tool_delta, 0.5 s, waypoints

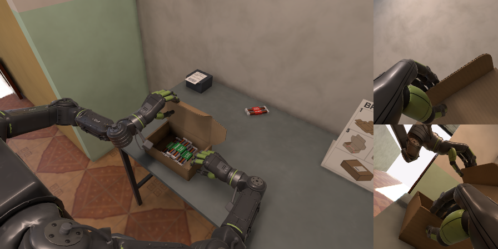R 37 687 477, -62 65 45, -52 -76 39, 22, tips 15 28 124, 22 65 125, 5 66 125, -13 66 121, -28 68 109. L -48 508 621, 61 48 63, -33 88 -35, 33, tips 15 -23 125, 21 -71 125, 4 -71 125, -12 -71 122, -27 -73 110. Base. Camera 759, 0 70 72, 100 0 0

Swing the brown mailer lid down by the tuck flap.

R501508492503501501490t500500500i499490498m500491497r500500500l500501500 L469514420466517488501t500500500i500500500m500500500r500500500l500499500
